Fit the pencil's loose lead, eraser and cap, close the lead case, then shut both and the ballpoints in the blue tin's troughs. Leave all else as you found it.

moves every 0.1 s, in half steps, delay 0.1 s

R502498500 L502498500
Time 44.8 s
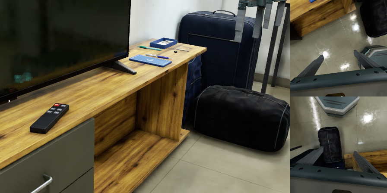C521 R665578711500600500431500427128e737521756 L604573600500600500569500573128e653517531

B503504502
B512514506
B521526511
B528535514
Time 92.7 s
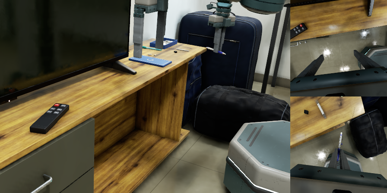C521 R597609687499600500586501551009e643531756 L509573526500600500548500588128e573517472

R506540546500506498500
R490530545
R483518542
R487506531
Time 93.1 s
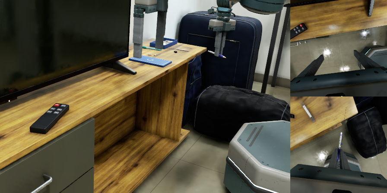C521 R598615694501600500588500547009e651534759 L509573526500600500548500588128e573517472

hold
hold
hold
hold
hold
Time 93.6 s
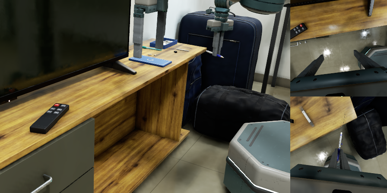C521 R597616697500600500588500547009e652534760 L509573526500600500548500588128e573517472

R502500502
R504498502
R503498508
R499498510
R495498514
R493498515
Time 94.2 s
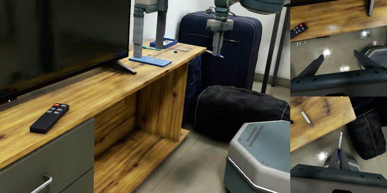C521 R597616698500600500588500547009e653534760 L509573526500600500548500588128e573517472

R493498515
R493498513
R495498512
R495498512
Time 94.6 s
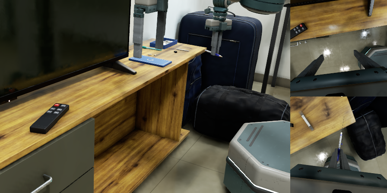C521 R596616700500600500588500547009e654533760 L509573526500600500548500588128e573517472

R495500514
R495500512
R497498510
R498498504
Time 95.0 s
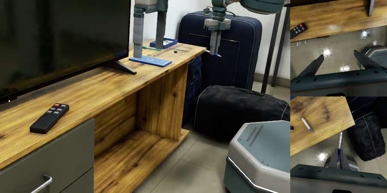C521 R595616703500600500588500547009e654533761 L509573526500600500548500588128e573517472

R500498502
hold
hold
R502496500 L504502528500512500460
R502492500 L507508558500526500460
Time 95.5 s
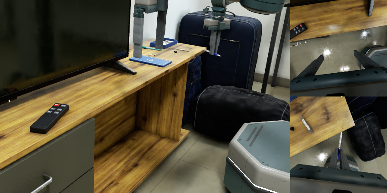C521 R594616703500600500588500547009e654533761 L509573527500600500548500588125e573517472

R500490502502500502500 L510518597500544500460
R498488504506500505500 L513524625500556500460
R497486508513500509500 L514528643500566500460
R497482512519500512500 L517528651500570500464
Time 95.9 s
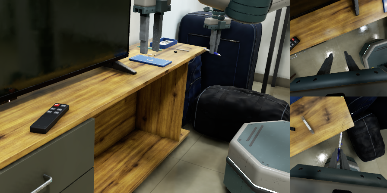C521 R594614703499600502588500547009e654532761 L510577542501600500568500573036e567524478

R494474519524498522500 L517528653500570500500e424562599
R490464523527496532500 L517528655500570502500e426544603
R483450536532492547500 L517528655502570502500e428522604
R474438550537488561500 L517528655502570502500e431518612
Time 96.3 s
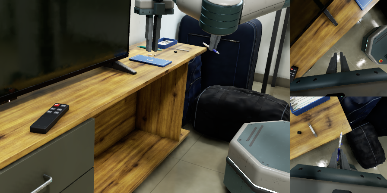C521 R593610706485598516587505549009e654531761 L513582568500600500592500540012e554534494

R460438574546480568500 L517528655500570500500e434512618
R448446597552474568500 L517528655500570500500e438508622
R437452612556470568500 L515528653500572500500e445512629
R436456618558468565500 L515528653502572500500e453516632
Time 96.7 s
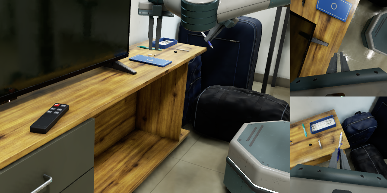C521 R585601719449579535575522562009e664530765 L515587593501600499600499501012e543537512

R439456613559470563500 L515528653502570502500
R447458605557470559500e587524509 L515528653502570502500
R457466586548474550500 L515528653502570502500
R469474565537480539500 L515530653502570502500
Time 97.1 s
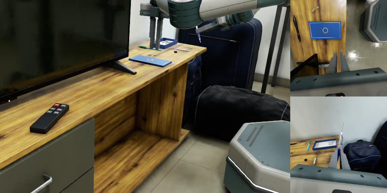C521 R575594738421543543556522580009e679534767 L517592619501600499592499461012e536539534

R483484540524486524500 L517530653502570502500
L517530653502570502500
L515528653502570502500
R498498498500500500500 L515530651500570502500
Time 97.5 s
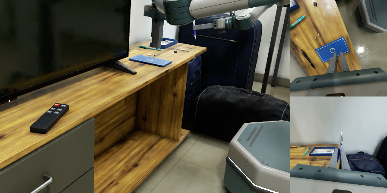C521 R572592744413526541546518587009e686536768 L519598644501600500569499428012e533541558

R492502477487496491500 L514532647500566502500
R484506449472492482500 L514534637502560502500
R473510414455484470500 L511540609502542502500
R464512385441480461500e444438505 L506544576
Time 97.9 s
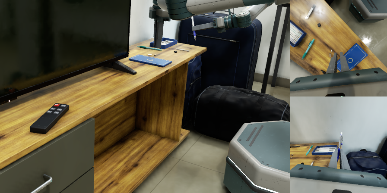C521 R570593740413534537545523586009e685535768 L522603669501600499538499407012e536541583

R461512365434476453500e428424502 L503534540502508502500
R462512357431474448500e409410494
R468508360435474447500e401398486 L500506504
R473504370442476449500e394388479 Le502502502
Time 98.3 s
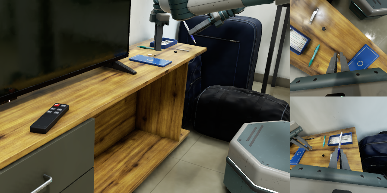C521 R564596719423564508543542580009e675525768 L522608676500600499532499405012e540543593

R476502384448480452500e391388469
R480500403456482457500e401400464 L500498498
R483498419465486463500e408410460
R484496429471488466500e414428457
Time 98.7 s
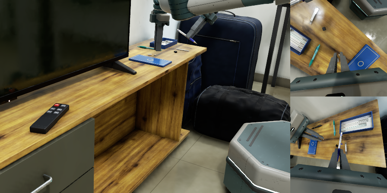C521 R560597700444580479547552572009e658508764 L522609676500600500532500405012e540543593

R484496433473488470500e427458462
R484496433473488470500e439502471
R489498441476490474500e456532482
R495496458e477532492
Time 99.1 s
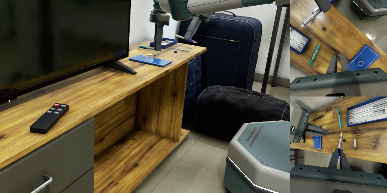C521 R557597690461584463551554567009e646499758 L522609676500600500532500405012e540543593

hold
hold
hold
hold
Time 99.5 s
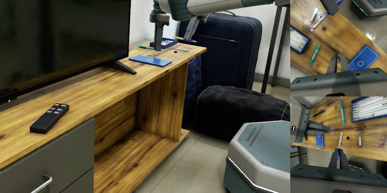C521 R557597686466584458553555565009e643503757 L522609676500600500532500405012e540543593

hold
hold
hold
L502496498
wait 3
L502514498500498500500
L502528498500494500500
L504536500500492500500
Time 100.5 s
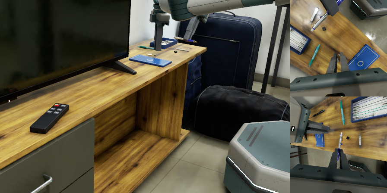C521 R557597686466584458553555565009e643503757 L522609676500600500532500405012e540543593

L504532500502492500500
L504520500
hold
hold
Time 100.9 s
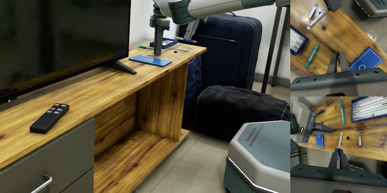C521 R557597686466584458553555565009e643503757 L523614676500600500536500407012e541547593

hold
L500500500500500500495
hold
L500494498
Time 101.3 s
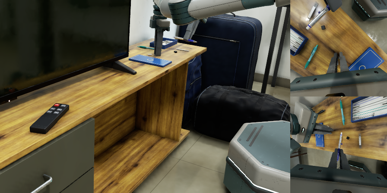C521 R557597686466584458553555565009e643503757 L523615676500600500536500407004e541547592

L500470498500500500497
L502444502500494500500e492468505
L505430514502472496500
L508434527503446494500
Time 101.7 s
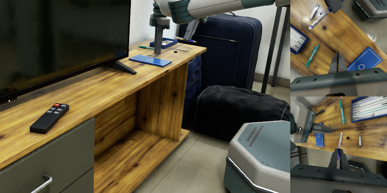C521 R557597686466584458553554565009e643503757 L523611676500600500537500407004e540545593

L511452541505422490500
L513470541505422490500
L508484527505446494500
hold
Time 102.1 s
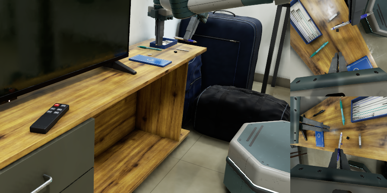C521 R557597686466584458553555565009e643503757 L524603682504600503568499426004e541542597

L502496502502492500500
hold
hold
L503496508500482498500
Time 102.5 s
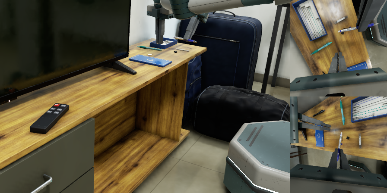C521 R557597686466584458553555565009e643503757 L525602684505600505575500434004e541542598

L505494518501464494500
L509492531503438490500
L512490543503420486500
L514488549503408484500
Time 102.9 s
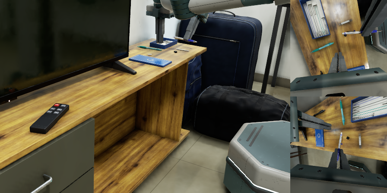C521 R557597686466584458553554565009e643503757 L525601686507600507586498448004e542543600

L514486551500404482500
L514486551500404480500
L512486551498406480500
L512488549498410478500
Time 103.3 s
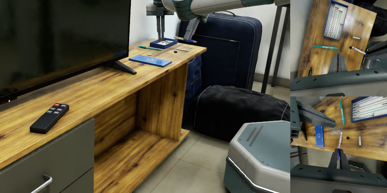C521 R557597686466584458553554565009e643503757 L527600695512599512599488499004e546544606

L512490545496416478500e521492538
L511490539496422480500
L511488537497430482500
L513490531497438482500
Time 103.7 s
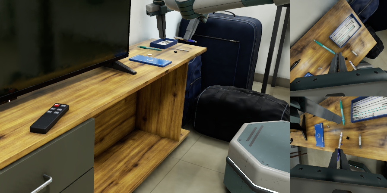C521 R557597686466584458553555565009e643503757 L529598703517597517586477546004e549543612

L516492521497446484500
L526494502497462488500
L535496483499478494500
L536496473
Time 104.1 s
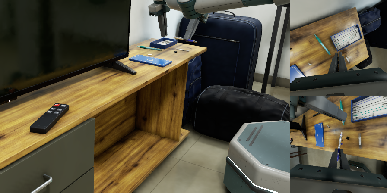C521 R557597686466584458553555565009e643503757 L532597707519596521564471571004e551544614

L532496475
L523498482
hold
hold
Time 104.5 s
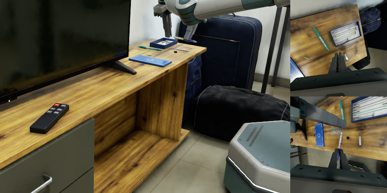C521 R557597686466584458553555565009e643503757 L537597703519596522561471574004e549549609

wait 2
L502496496
L501496494
L503496492
hold
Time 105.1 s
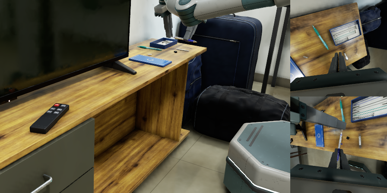C521 R557597686466584458553555565009e643503757 L537597703520596522561471574004e549550608

hold
hold
L504498498
hold
L504498496
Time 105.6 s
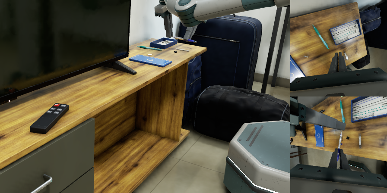C521 R557597686466584458553555565009e643503757 L538597702520596522561471574004e549550608

L504498496
L506498496
L506498496
hold
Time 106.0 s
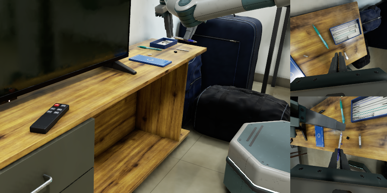C521 R557597686466584458553555565009e643503757 L538597702520596522561471574004e549550607

hold
hold
L502498496
L504498496
L506498496
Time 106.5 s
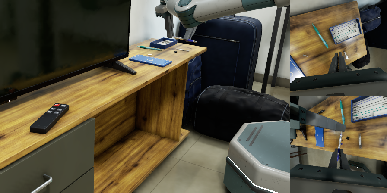C521 R557597686466584458553555565009e643503757 L539597701520596522561471574004e549551607

L506498496
hold
L504498496
hold
hold
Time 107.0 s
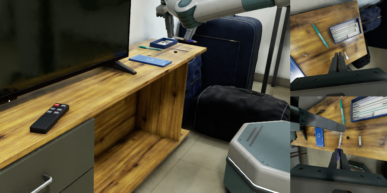C521 R557597686466584457553555565009e643503757 L539597701519596522561471574004e549551606

hold
L502498498500500500510
hold
hold
hold
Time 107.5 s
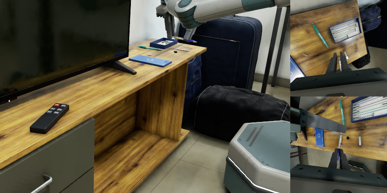C521 R557597686466584458553555565009e643503757 L539597701519596522561471574014e549551606

L486498505498498500500
L463498517496492500500
L440502503490472501500
L429510466478444502500
L425516424470418504500e482494473
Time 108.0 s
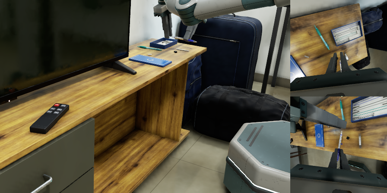C521 R557597686466584458553555565009e643503757 L535597703519596521557472577014e549548610

L428518402467404509500
L427520392467400511500
L429522392469400513500
L434530403475416512500
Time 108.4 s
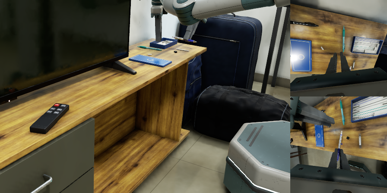C521 R557597686466584458553555565009e643503757 L522600689508599510513489599014e546548604

L445542422485444509500
L462540449492472505500
L478528472
hold
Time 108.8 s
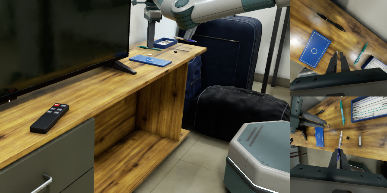C521 R557597686466584458553555565009e643503757 L513607676500600500475500597014e545552598

hold
hold
L502514498
L502528498
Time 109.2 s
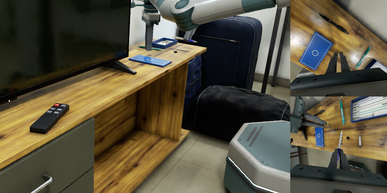C521 R557597686466584458553555565009e643503757 L511608674500600500474500597014e545552597

L504536498500500502500
L502532500
L504522500
hold
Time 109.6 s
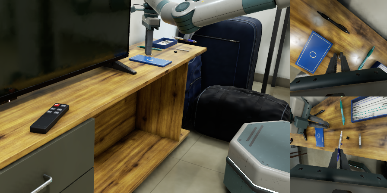C521 R557597686466584458553554565009e643503757 L511614674500600500474500597014e546555597

hold
hold
L502498498500500500486
hold
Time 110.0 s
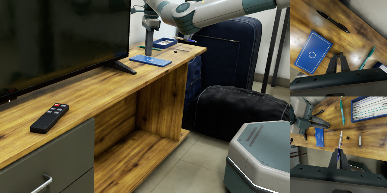C521 R557597686466584458553555565009e643503757 L512615674499600500474500597011e546555597

hold
L500498498
L500484498
L500460500
L507438513504510498500e489464509
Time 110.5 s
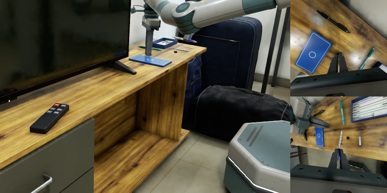C521 R557597686466584458553555565009e643503757 L512614674499600500474500597006e546555597

L521426538510530495500
L536434565515552493500
L546448589519570490500
L550466598523576490500
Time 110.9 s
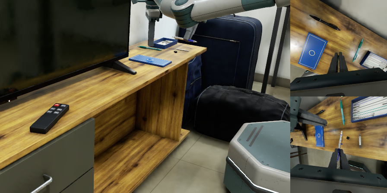C521 R557597686466584458553554565009e643503757 L515603681503600505492495600006e544550599

L550474598526576494500
L548480592526572496500
L545480585526566500500
L544482573524560500500
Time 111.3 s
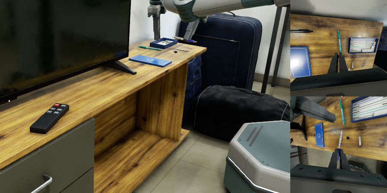C521 R557597686466584458553554565009e643503757 L523599698511598515534482592006e548546608

L543484561522552500500
L543486537516540499500
L543490508510524499500
L541494487
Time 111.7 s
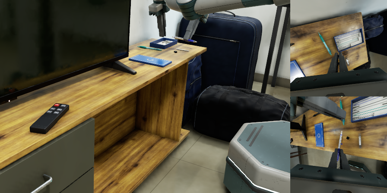C521 R557597686466584458553555565009e643503757 L530597707517596522558472576006e550544614

L536498475
L526498478
hold
hold
